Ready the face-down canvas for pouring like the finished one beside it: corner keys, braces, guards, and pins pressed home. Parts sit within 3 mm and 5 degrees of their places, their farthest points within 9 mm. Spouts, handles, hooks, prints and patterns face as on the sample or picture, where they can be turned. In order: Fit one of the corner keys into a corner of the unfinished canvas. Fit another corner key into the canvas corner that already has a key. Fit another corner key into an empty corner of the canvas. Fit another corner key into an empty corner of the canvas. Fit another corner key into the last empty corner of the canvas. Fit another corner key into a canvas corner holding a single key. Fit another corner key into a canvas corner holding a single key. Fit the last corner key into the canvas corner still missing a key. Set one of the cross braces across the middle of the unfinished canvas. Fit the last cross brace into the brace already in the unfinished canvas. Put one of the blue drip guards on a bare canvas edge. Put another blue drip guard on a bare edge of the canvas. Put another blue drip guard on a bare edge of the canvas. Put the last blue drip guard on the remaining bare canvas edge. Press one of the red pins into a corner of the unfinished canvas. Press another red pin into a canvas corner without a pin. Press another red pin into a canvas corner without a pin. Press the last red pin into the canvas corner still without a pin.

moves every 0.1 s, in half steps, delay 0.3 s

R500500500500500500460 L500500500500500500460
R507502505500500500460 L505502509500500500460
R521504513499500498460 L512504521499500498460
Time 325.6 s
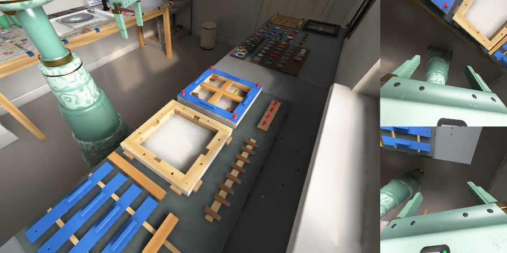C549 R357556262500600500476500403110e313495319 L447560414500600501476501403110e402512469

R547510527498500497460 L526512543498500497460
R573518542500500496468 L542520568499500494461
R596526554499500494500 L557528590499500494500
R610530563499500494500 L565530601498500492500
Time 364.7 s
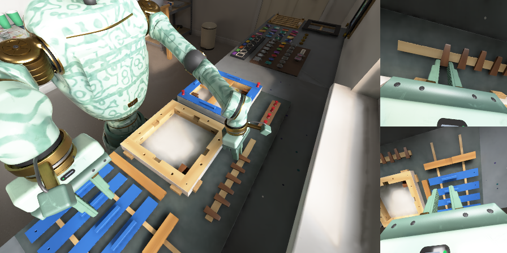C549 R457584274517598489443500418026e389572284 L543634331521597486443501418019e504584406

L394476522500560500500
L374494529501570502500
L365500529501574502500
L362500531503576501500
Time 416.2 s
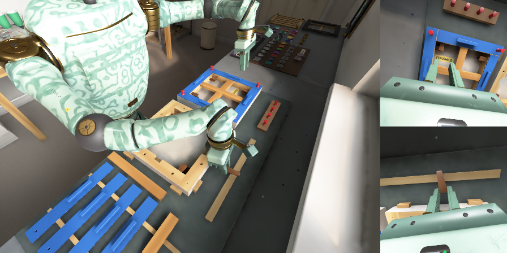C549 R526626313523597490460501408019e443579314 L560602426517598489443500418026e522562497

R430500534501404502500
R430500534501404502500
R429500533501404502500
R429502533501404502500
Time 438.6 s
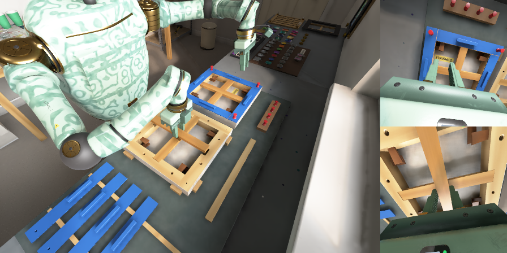C549 R488623348499600502559499581029e433589307 L560602426517598489443500418026e522562497

R502512499493500504500
R498512501497500502500e504494500
R496510500e500492496
R493508504
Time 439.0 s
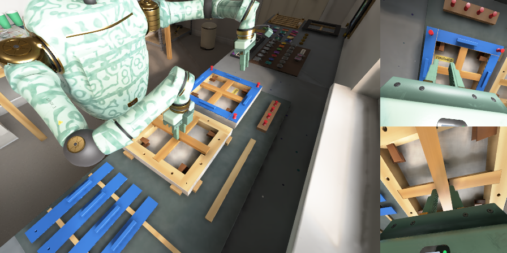C549 R489626347495600495558507581029e435587308 L560602426517598489444500417026e522562497

R488508507
R490512506501500502500
R493510504
R496512505
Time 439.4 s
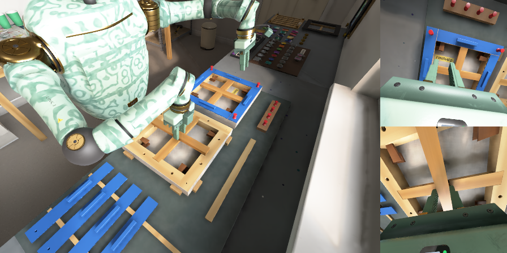C549 R488627347495600494558508581029e436585308 L560602426517598489443500417026e522562497

R501512506
R507510512
R510506517
R507506517506500499500
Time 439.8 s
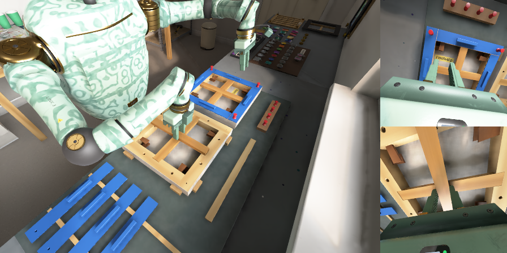C549 R488627348495600493558509581029e436586308 L560602426517598489443500418026e522562497

R506506515508500498500
R502510512510500494500
R499514507514500492500
R498516505514502492500
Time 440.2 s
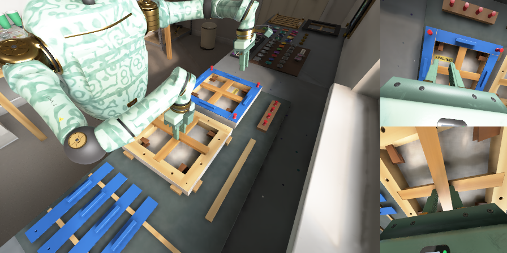C549 R489627348494600493558509581029e437585309 L560602425517598489443501418026e522562497

R498520505510502494500
R498518505
hold
hold
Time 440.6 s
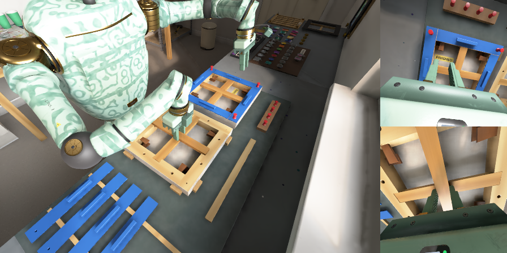C549 R489628348498600499558502581029e434589308 L560602426517598489444500417026e522562497

R499506503
R501500502500500500510
R500500500500500500509
R500500500
hold
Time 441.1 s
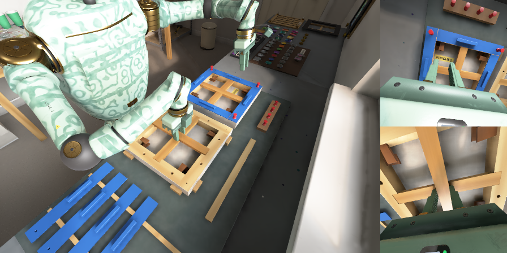C549 R489628348499600501558500581029e432590307 L560602426517598489444500417026e522562497

R500498500
R500494500
R498488501
R497486502
R494490501503500501500
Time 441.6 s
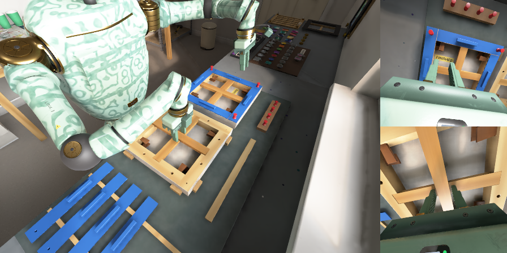C549 R489628348499600501558500581038e432590307 L560602426517598489444500417026e522562497

hold
hold
hold
R498498501500500500462
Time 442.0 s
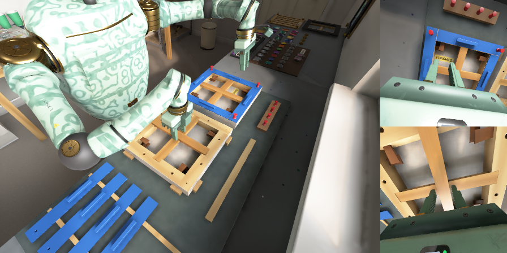C549 R488626348499600501558499581038e432588306 L560602426517598489443500417026e522562497

hold
hold
R500500500
R500506500
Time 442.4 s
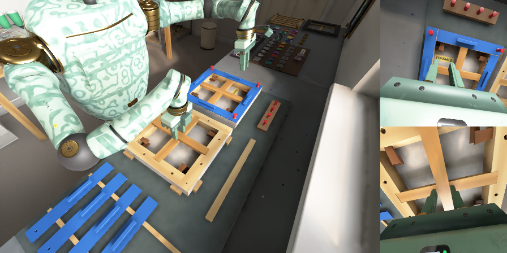C549 R488626348499600502558499581017e432588306 L560602426517598489443500417026e522562497

R498516501
R498524501
R498530501
R498532501e492532511
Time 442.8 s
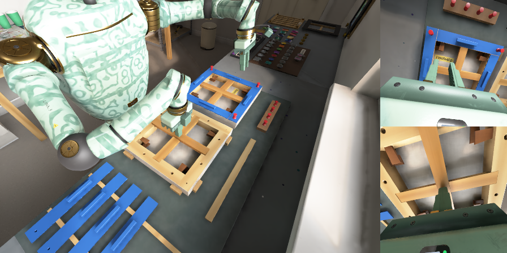C549 R488626348499600502558499581000e432589306 L560602426517598489443500418026e522562497

R498526501
hold
hold
R498512501
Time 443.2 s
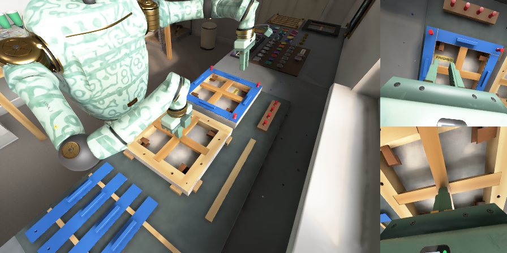C549 R488628348499600502558499581000e431591307 L560602426517598489443500418026e522562497

R497498499498500501527
R493484495500504500500
R484474488500510500500
R466480471500526500500
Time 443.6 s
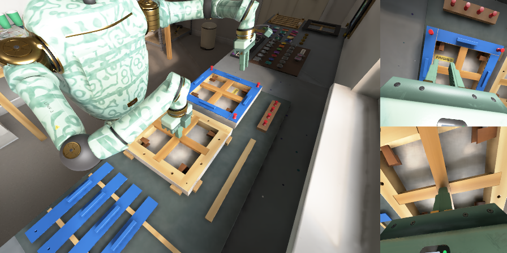C549 R488628348499600502558499581000e432591307 L560603426517598489443500418026e522562497

R445494450500542500500
R425500430500558500500
R412500419500570500500e395484439
R406500413500576500500e382484444
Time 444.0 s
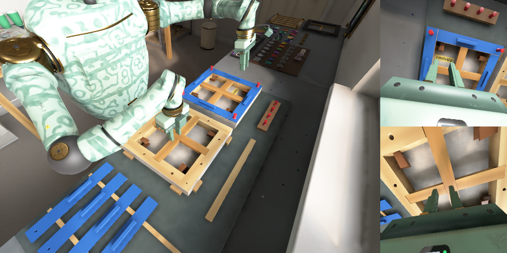C549 R483625343499600501568500573027e429587303 L560602426517598489443500418026e522562497

R403500412501576502500e376480454
R404500409501576502500
R404500409501576502500
R403500412499576503500
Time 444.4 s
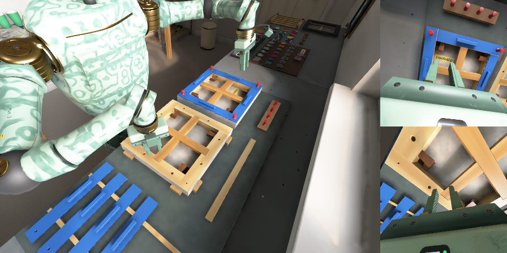C549 R465625326500600501595500532027e408584291 L560602426517598489443500418026e522562497

R406500413499574503500
R415502421501566502500
R429500434501556502500
R450500455501540502500
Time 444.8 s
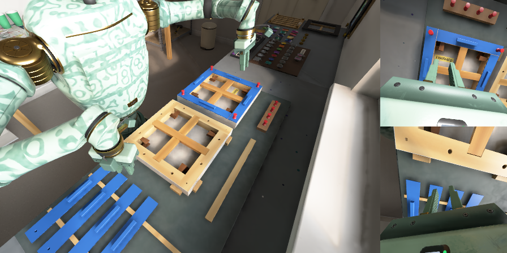C549 R446625308500600501597501478027e381578285 L560602426517598489443500418026e522562497

R468500472499526503500
R485500485
hold
R498500501500500500500
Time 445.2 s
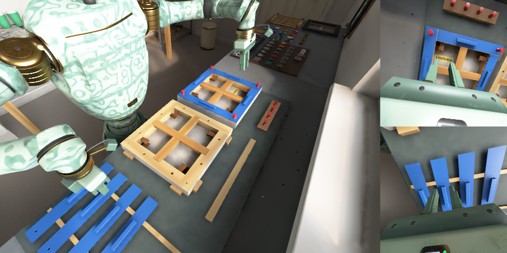C549 R433625296499600502583502445027e362571287 L560602426517598489443500417026e522562497

hold
hold
R491506489
R484514479499500498500
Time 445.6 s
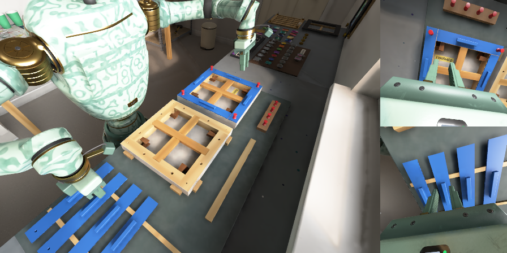C549 R431625295499600501581502442027e361570287 L560602426517598489443500417026e522562497

R479526475
R483532477
R491532487
R496524497
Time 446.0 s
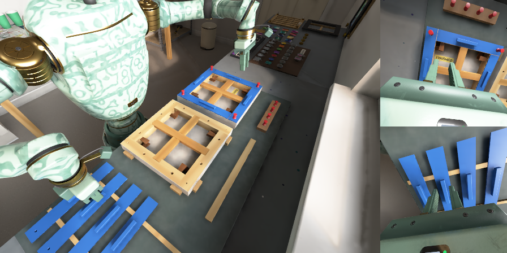C549 R429627292499600501581501442027e359570288 L560602426517598489443500418026e522562497

R498514501
R498504501500498500473
hold
hold
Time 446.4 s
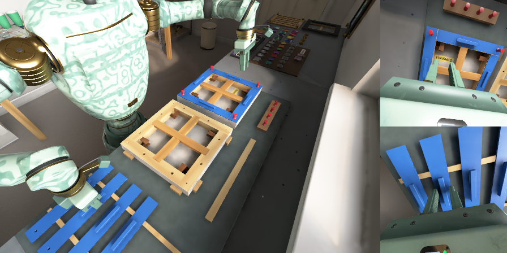C549 R428633290499600501581501442027e356570289 L560602426517598489443500418026e522562497

hold
R500496500
R500484500
R502468503
R513448516499492498500
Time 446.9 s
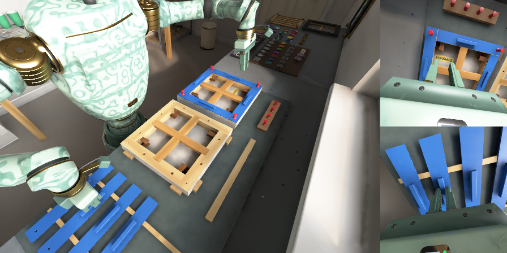C549 R427633290499600501582501442011e356570289 L560602426517598489443500418026e522562497

R528438530499482498500
R552452556500468500500
R570476578501456502500
R584492590500450500500
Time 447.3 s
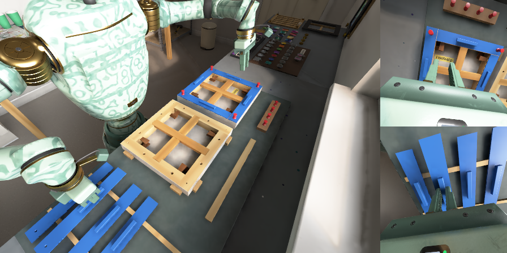C549 R429625291500600501584500445011e357569288 L560602426517598489443500417026e522562497

R589496595499446498500
R589498599499444498500
R589498599500444500500
R589498599502446499500
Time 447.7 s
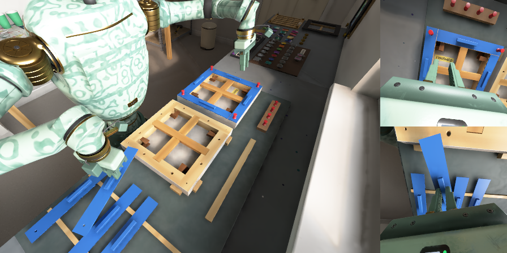C549 R444621308500600501597501474011e374574285 L560602426517598489444501417026e522562497

R588498597502446499500
R588498597501444497500
R591498598501444497500e621522561
R591500598499446498500e614524574
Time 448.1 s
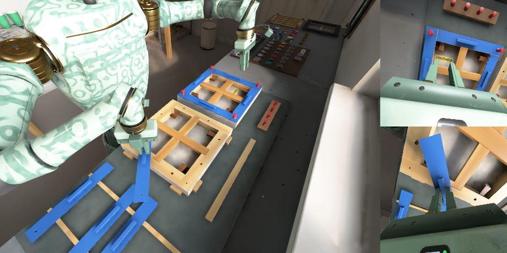C549 R463621328499600501599501514011e402579287 L560602426517598489444501417026e522562497

R590500597500446500500e606520583
R587498596502446499500e596516591
R583498591502448499500e584516593
R569500576501458497500
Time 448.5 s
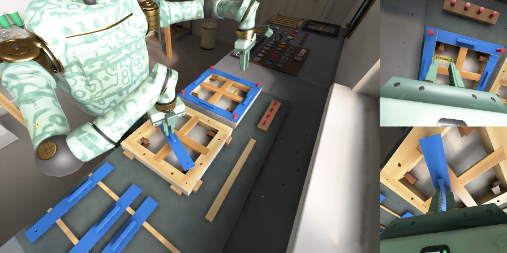C549 R482620348499600501585501552011e427582300 L560602426517598489444501417026e522562497

R553500558501468497500
R531504531501480497500
R514508513
hold
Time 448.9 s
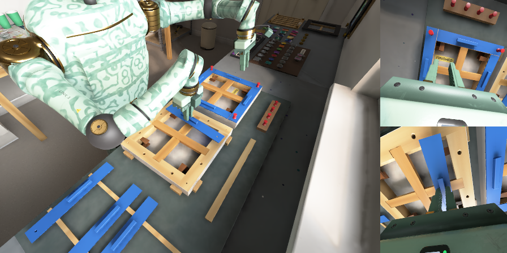C549 R498620366498600501563500578011e445584318 L560602426517598489444500417026e522562497

hold
R499500498500500500500
hold
R501500502
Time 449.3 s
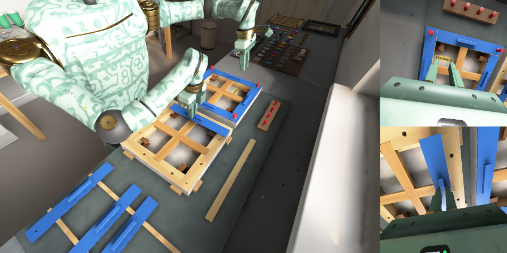C549 R501622369499600501558499581011e448586324 L560602426517598489443500418026e522562497

R506502510
R513504523
R520508532
R524510535500500500500
R516512525
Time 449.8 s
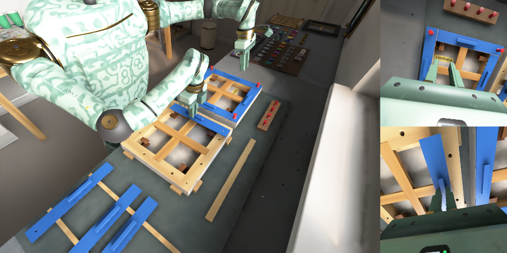C549 R502622370499600501558500581011e449586325 L560602426517598489443500417026e522562497

R507514512
R499516503e494522510
R498518501
R500520500
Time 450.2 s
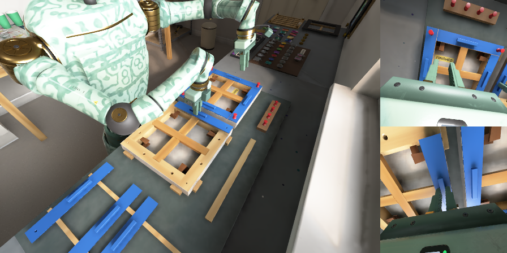C549 R506625376498600501558500581011e452587332 L560602426517598489444500417026e522562497

R500524500
R498522501
hold
hold
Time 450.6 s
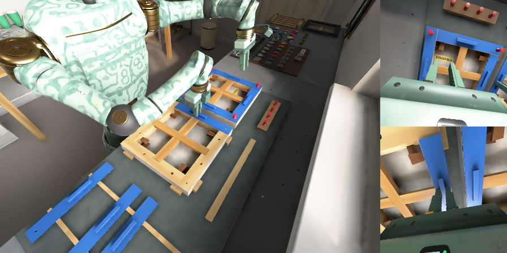C549 R506627376499600501558499581011e451590334 L560602426517598489443500418026e522562497

hold
R500510500
R500500500
R500498500
R500498500501500502516
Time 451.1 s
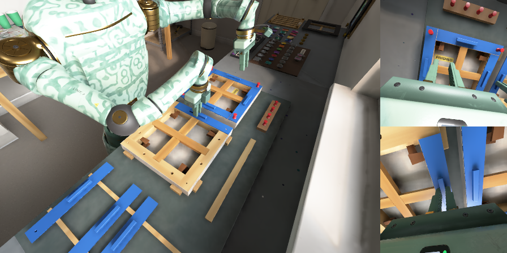C549 R506627376499600501558499581011e451590334 L560602426517598489443500418026e522562497

hold
hold
hold
R497496499
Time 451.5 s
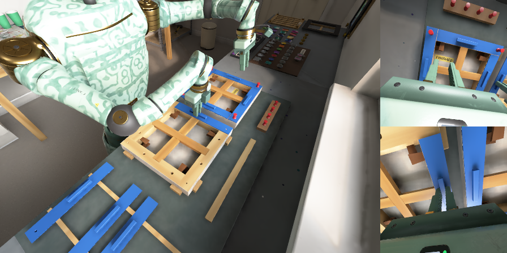C549 R506627376499600501558500582025e451590333 L560602426517598489443500417026e522562497

R496486497
R494474494500502500500
R484464479500510500500
R471464459500520500500
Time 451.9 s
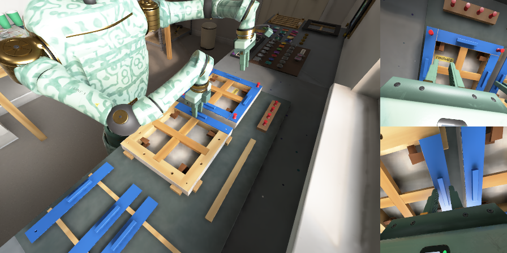C549 R506626376498600502558500582027e451589333 L560602426517598489444500417026e522562497

R455476431500534500500
R441490409500544500500e444486407
R430500399500550500500e428492403
R428500394501554502500e418490406
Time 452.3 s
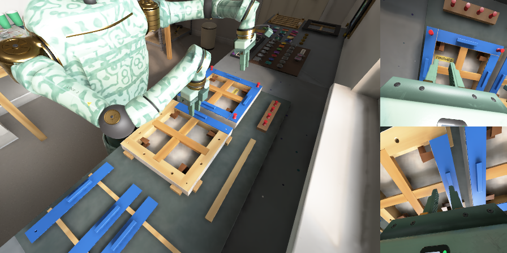C549 R502619370499600502566499575027e450584327 L560602426517598489443500418026e522562497

R428500394501554502500e412488411
R427500392499554503500e405486420
R427500392499554503500e399486430
R427498392499554503500e395486439
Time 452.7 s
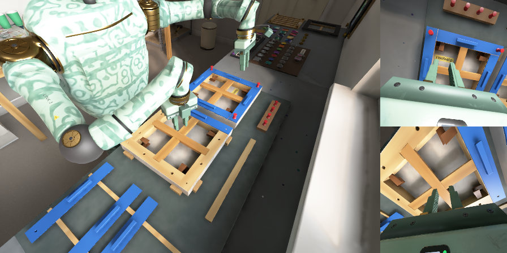C549 R488619349500600502588500547027e436582307 L560602426517598489443500418026e522562497

R427500392499554503500
R427502392499554503500
R427500392500554500500
R427500392500554500500
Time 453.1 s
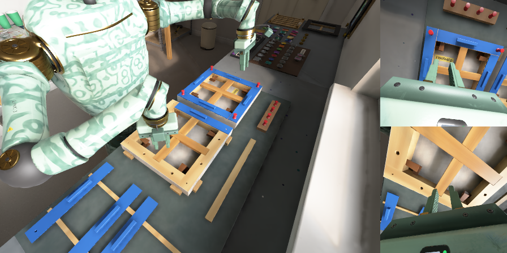C549 R473619327499600501599501511027e416579292 L560602426517598489443500418026e522562497

R428500394499552503500
R428502396499552503500
R438510409499546503500
R448520423498538501500
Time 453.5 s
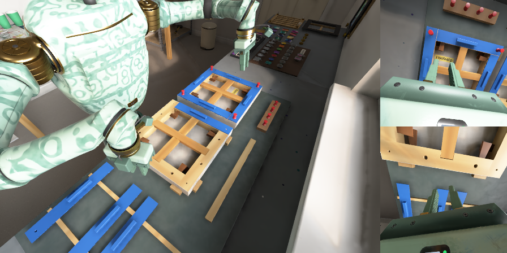C549 R458619305500600502596501472027e393576285 L560602426517598489443500418026e522562497

R467528452498524501500
R483528477500512500500
R496518493
hold
